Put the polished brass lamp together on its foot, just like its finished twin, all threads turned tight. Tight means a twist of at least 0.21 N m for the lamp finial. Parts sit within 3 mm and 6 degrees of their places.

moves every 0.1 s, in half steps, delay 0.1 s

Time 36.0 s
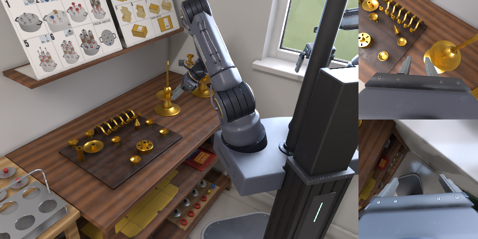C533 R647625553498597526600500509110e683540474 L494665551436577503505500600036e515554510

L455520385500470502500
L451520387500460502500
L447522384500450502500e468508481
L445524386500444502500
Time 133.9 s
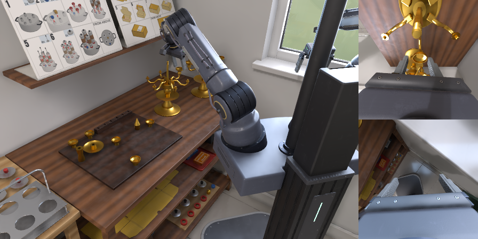C533 R647625554498597526600500509110e683541473 L504645603523594524426501567052e503567514

L511480393500500500503
L498494381
L488508378
L477520383
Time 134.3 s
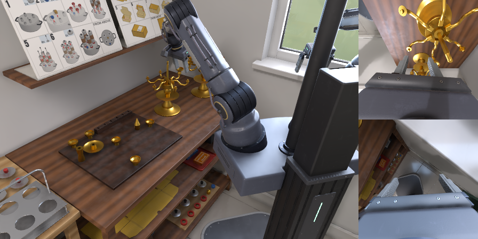C533 R647625553498597526600500509110e683541473 L506642579523594525426500567052e502551492

L471526387500500500503
L465532388
L462534392
L458538393
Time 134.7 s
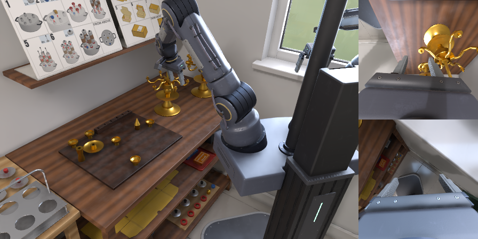C533 R647625553498597526600500509110e683540474 L500647558523594526425500567055e502547480

L456540397
L454544397
L452544397
L454544399
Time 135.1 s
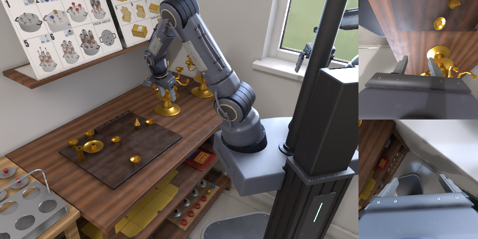C533 R647625553498597526600500509110e683540474 L490656535523594525425500567055e501546470

L453544401
L454546397
L454546399500500500500
L452546397
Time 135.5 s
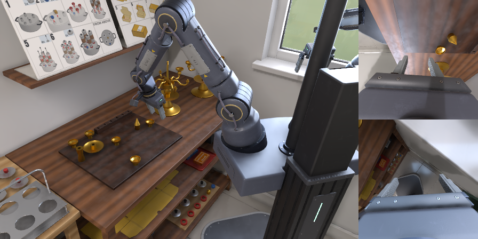C533 R647625553498597526600500509110e683540474 L480666514523594525425500567055e498548463

L452546399
L456546399
L457546401
L458544399
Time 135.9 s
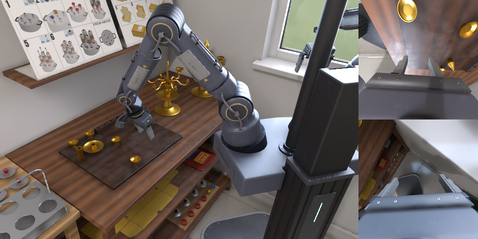C533 R647625553498597526600500509110e683540474 L470676492523594526425500567055e491554457

L463542408500500500500
L474530433
L486518458
L494508479
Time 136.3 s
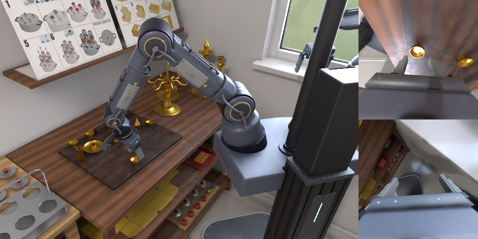C533 R647625553498597526600500509110e683540474 L462685473523594526425500567055e485562449

hold
hold
hold
hold
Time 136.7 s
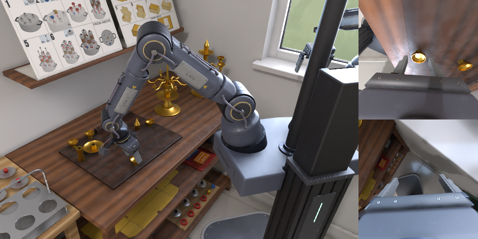C533 R647625553498597526600500509110e683540474 L461686471523594526425500567055e485562448

hold
L502498502
hold
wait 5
L504508504
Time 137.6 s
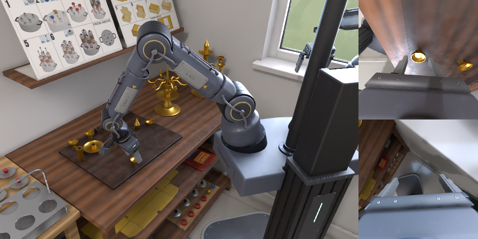C533 R647625553498597526600500509110e683540474 L461686471523594526425500567055e485562448

L507518509
L507522509
L508520505
L504510502
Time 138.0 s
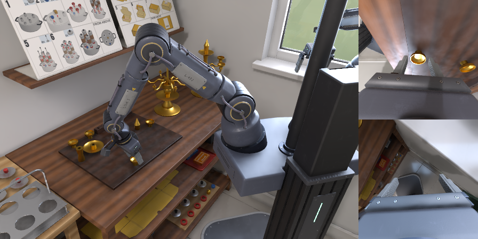C533 R647625553498597526600500509110e683540474 L462690473523594526425500567055e483565449

hold
hold
L502498500500500502460
L502500500500500502460
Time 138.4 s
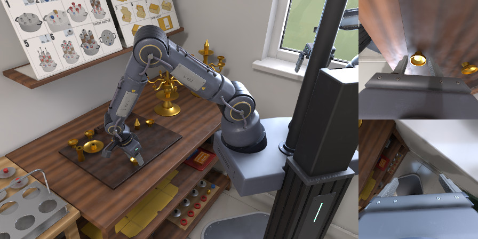C533 R647625553498597526600500509110e683540474 L462691473523594526425500567055e482565449

L502500500500500500460
hold
hold
L500498498500500500460
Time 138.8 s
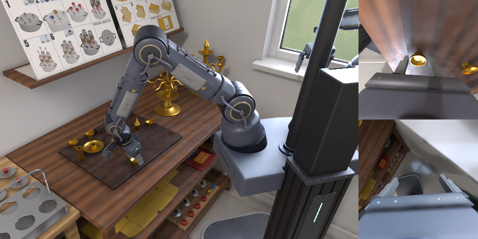C533 R647625553498597526600500509110e683540474 L462691473523594526425500567044e482565449

L500498498500500500490
L502498500500500500490
L502498500500500500490
hold
hold
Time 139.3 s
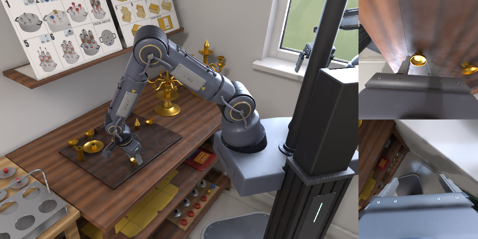C533 R647625553498597526600500509110e683540474 L462691473523594526425500567041e482565449

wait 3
L502486502
L503474508
L505466531
L509460555
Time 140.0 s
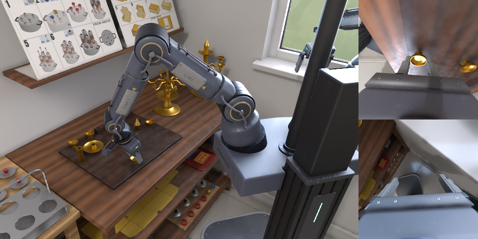C533 R647625553498597526600500509110e683540474 L462688474523594526425500567041e484563449

L512448580
L515440596
L516438602500502500500
L516436606
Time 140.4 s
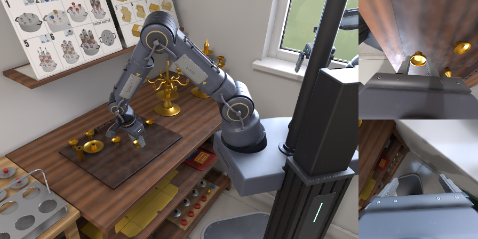C533 R647625553498597526600500509110e683540474 L465676492523594525426500567041e490555458

L514440602
L514438604500500500500
L514438606
L514440604500502500500
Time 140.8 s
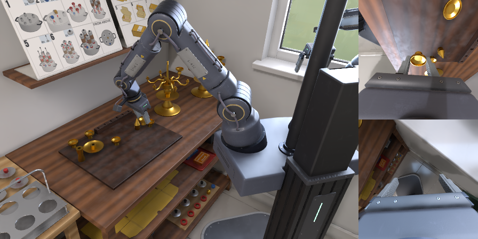C533 R647625553498597526600500509110e683540474 L468665512523594525426500567041e494551464

L516440604
L516442604
L516448604
L515450610
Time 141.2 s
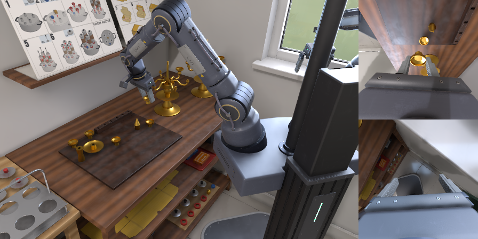C533 R647625553498597526600500509110e683540474 L471651538523594524427501568041e496551474

L514460606500502502500
L515470598
L513486576
L508500545
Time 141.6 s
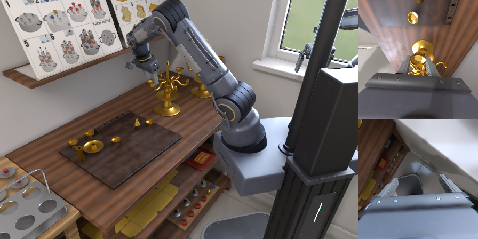C533 R647625554498597526600500509110e683540474 L474643560523595523427501569041e494555485

L502504518
L502500504
hold
hold
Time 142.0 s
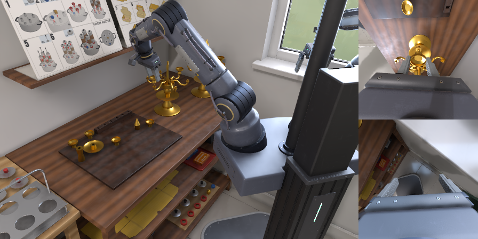C533 R647625553498597526600500509110e683541473 L474644564523594524427500569041e494556487

hold
hold
hold
L500498496
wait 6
L502506500
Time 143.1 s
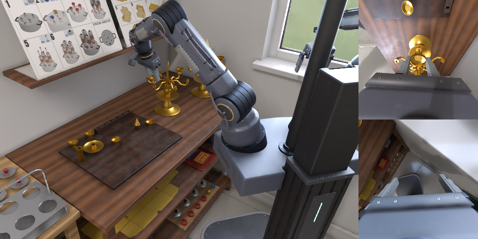C533 R647625553498597526600500509110e683541474 L474644564523594524427500569041e494556487

L502514500502500500500
L502518500
L502516498
L500514498
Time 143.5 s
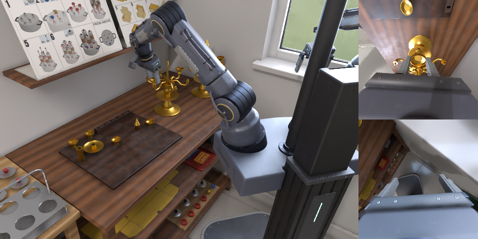C533 R647625553498597526600500509110e683541474 L475648564523594524427500569041e493557487

L500510498
L500506498
hold
hold
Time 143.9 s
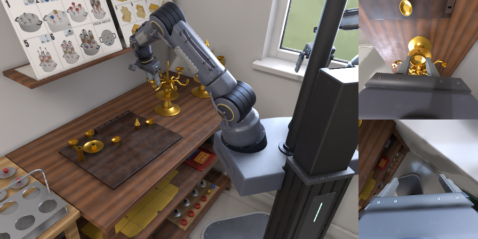C533 R647625553498597526600500509110e683541473 L475650564523594525427500569041e492558488

hold
L502498498500500500511
hold
hold
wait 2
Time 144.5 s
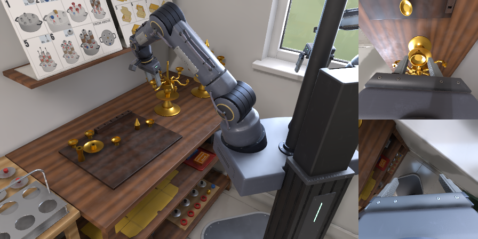C533 R647625553498597526600500509110e683541473 L475650564523594525427500569052e492558488

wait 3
L497482494
L493468489
L492464479
L493472465500500500503
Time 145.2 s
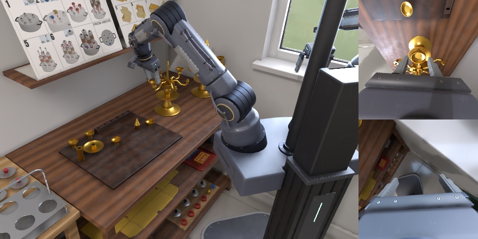C533 R647625553498597526600500509110e683541474 L473645562523594525427500569052e493556485

L492496443
L487522426
L487554426502502498500
L490580439
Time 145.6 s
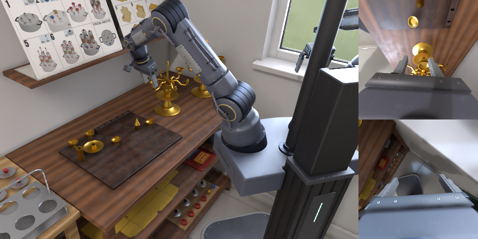C533 R647625553498597526600500509110e683540474 L471649549523594525428500569055e493554478

L493602453500502500500
L495614465
L496616478
L498606484
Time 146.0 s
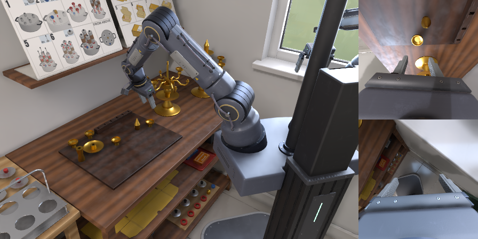C533 R647625553498597526600500509110e683540474 L469673541524594525428500570055e485563479

L501580490
L501548494
L500520498
hold
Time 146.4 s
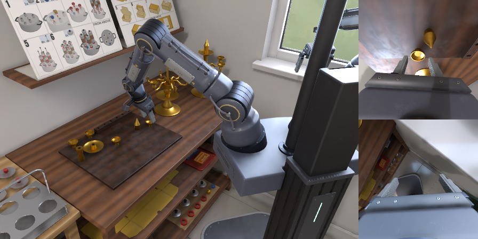C533 R647625554498597526600500509110e683540474 L469686540524594525428500570055e480570482

hold
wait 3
L502496500
hold
hold
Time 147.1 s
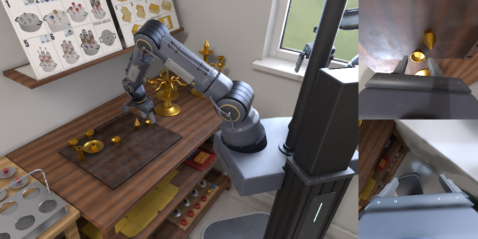C533 R647625553498597526600500509110e683540474 L469685540524594525428500570055e480570482

hold
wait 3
L504510498
L508520501500502500500
L508524503
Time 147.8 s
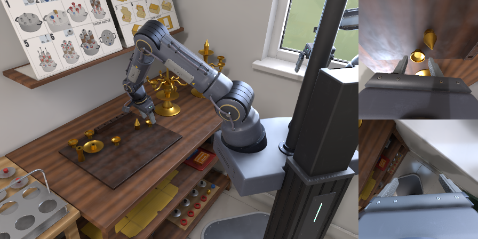C533 R647625553498597526600500509110e683540474 L470688540524594525429500570055e480571483

L508522505
L506512503
hold
hold
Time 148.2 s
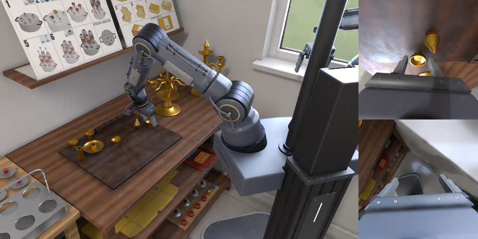C533 R647625553498597526600500509110e683540474 L471691541524594524429500570055e479574484

L502498498500500500460
L500498498500500500460
L500498498500500500460
hold
L502498498500500500460
L502498498500500500490
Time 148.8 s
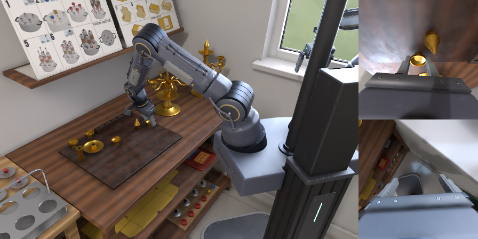C533 R647625553498597526600500509110e683540474 L470691541524594524429500570041e479574484

L502498498500500500490
L502498498500500500490
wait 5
L502486498
L509470495
L527448489
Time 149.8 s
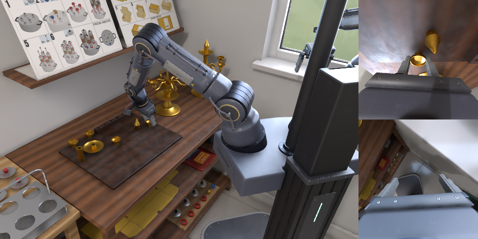C533 R647625554498597526600500509110e683540474 L471689541524594524429500570041e480571483

L546430482
L558412486
L565400494
L563398512
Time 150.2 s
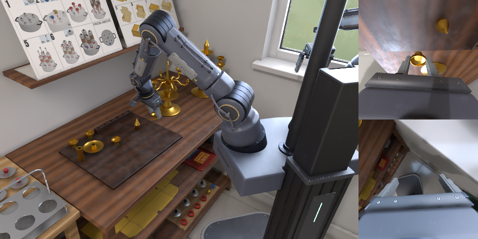C533 R647625553498597526600500509110e683540474 L479676538524594525429500570041e487560479

L559398530498498500500
L549406553
L541414572500498500500
L536428580
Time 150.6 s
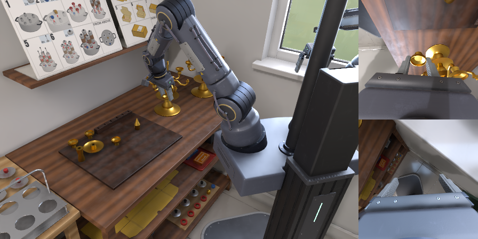C533 R647625553498597526600500509110e683540474 L492652546523594524428500569041e501547476

L535444574500498500500
L529474553
L521498530
L511504513
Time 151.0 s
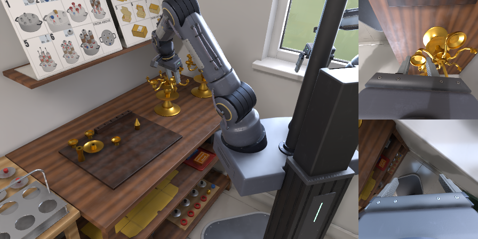C533 R647625554498597526600500509110e683540474 L499644560523594524427500568041e502548482

hold
hold
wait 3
L500500496
hold
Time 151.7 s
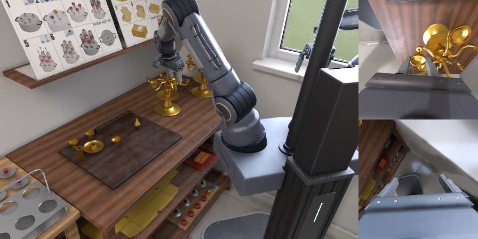C533 R647625554498597526600500509110e683540474 L500644561523594524427500569041e502548482

hold
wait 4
L500506500
L500514502502498500500
L500518502
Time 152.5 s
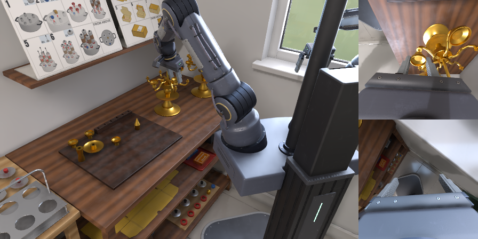C533 R647625554498597526600500509110e683540474 L500645562523594524427500568041e501548483

L500516498
L500514498
L500512498
hold
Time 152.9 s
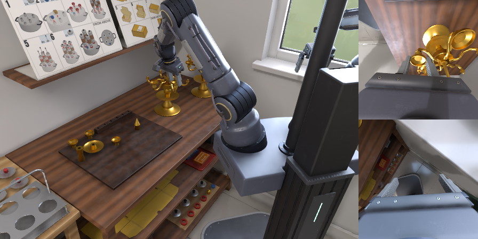C533 R647625553498597526600500509110e683540474 L500648562523594525427500568041e501549484

L500506500
hold
hold
L500500498500500500511
hold
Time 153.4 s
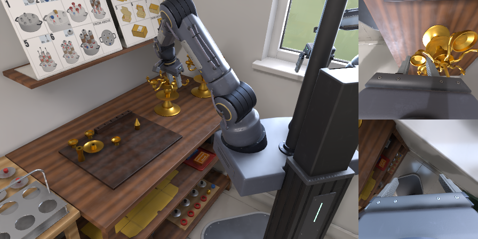C533 R647625553498597526600500509110e683540474 L500650562523594525427500568041e500550484

hold
hold
hold
hold
L499482494500502500500
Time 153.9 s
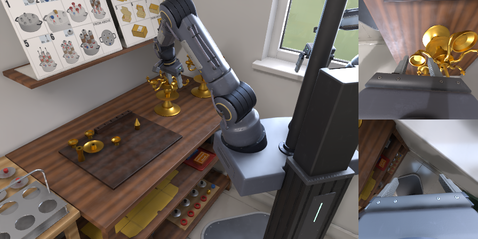C533 R647625554498597526600500509110e683540474 L499650562523594525427500568052e500550484

L493470487
L482470478
L467478467500502502503
L447498449
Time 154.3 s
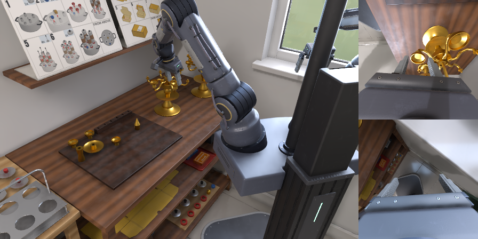C533 R647625553498597526600500509110e683540474 L497645559523594524427500569052e501548480

L430520435500502500500
L423538426500502498500
L423546426
L423550426500502500500
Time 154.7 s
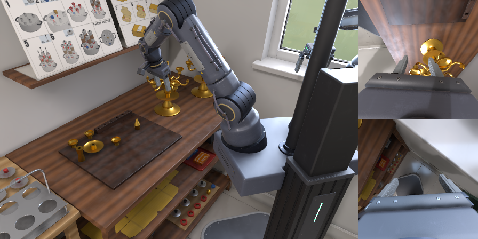C533 R647625553498597526600500509110e683540474 L484649547523594524428500570055e499549475

L423552428
L424554430500502500500
L426554431500502500500
L428556431
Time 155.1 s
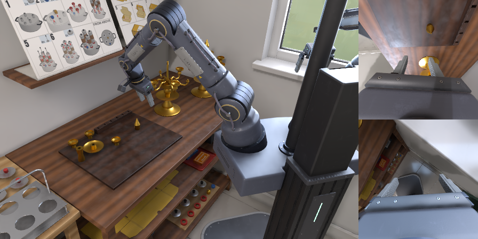C533 R647625553498597526600500509110e683540474 L467660532524594524429500571055e491554472

L427556429500502502500
L427556429
L426556431500502500500
L428556433500502500500
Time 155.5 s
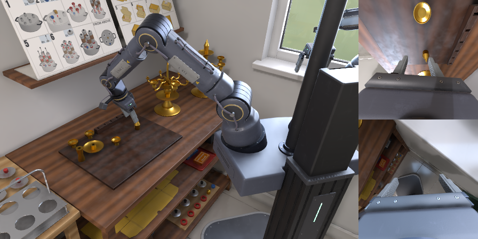C533 R647625553498597526600500509110e683540474 L448674515524594524431500572055e480567467

L438550440
L452540453500502502500
L472524473
L489510489
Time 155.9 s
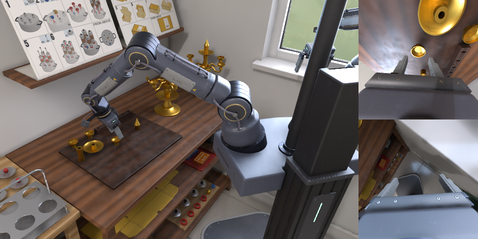C533 R647625553498597526600500509110e683540474 L437684504525594523432500573055e474576465

L498502496
hold
hold
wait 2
L502496500
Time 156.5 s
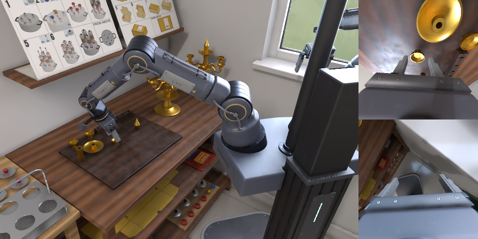C533 R647625553498597526600500509110e683540474 L435685503525594523432500573055e473578464

hold
hold
L504498500
hold
L502498500
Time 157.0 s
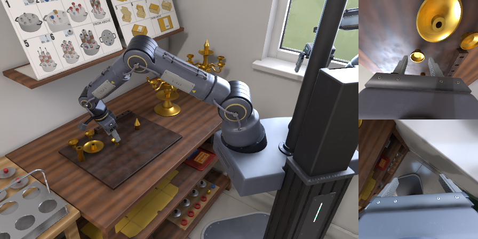C533 R647625553498597526600500509110e683540474 L435685503525594523432500573055e474577464

hold
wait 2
L506508501
L512520501500498498500
L512524503
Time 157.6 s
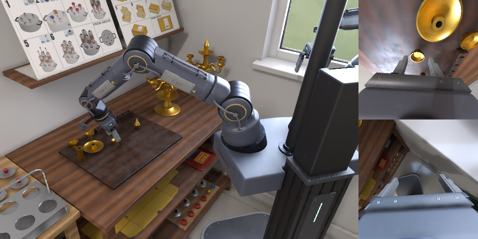C533 R647625553498597526600500509110e683540474 L436686503525594523432500573055e473578465

L508522505
L506512505
hold
L502498498
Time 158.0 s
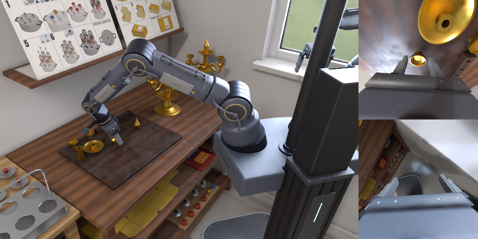C533 R647625553498597526600500509110e683540474 L437691504525594523431501573055e472580465

L502498498502500500460
L502498498502500500460
L502498500500500500460
hold
